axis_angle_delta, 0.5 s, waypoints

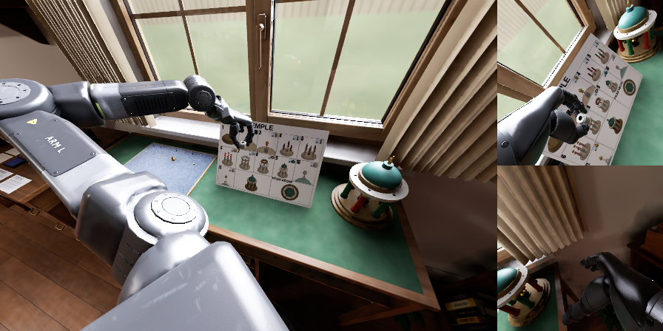R 627 -197 199, 1 80 -60, 100 -4 -4, 96, tips 15 -12 123, 21 106 124, 4 106 125, -13 107 122, -28 104 102. L 325 477 243, 1 0 -100, -100 0 -1, 16, tips 15 -31 124, 24 -62 125, 6 -62 125, -10 -43 56, -22 -42 51. Base. Head 54 41. Camera 71 69 583, 41 61 -68, 80 -59 -5

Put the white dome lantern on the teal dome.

right position: 0.1 0.1 -0.1; rotation: 0.50 0.81 0.30 0.1
left position: 12.6 -14.8 3.9; rotation: 0.00 -0.03 -1.00 14.0; gripper: 0.1; thumb: 0.1 -1.4 -0.4; index: -0.1 0.8 -0.2; middle: 0.0 0.7 -0.3; ring: 0.0 0.0 0.0; little: 0.0 0.0 0.0
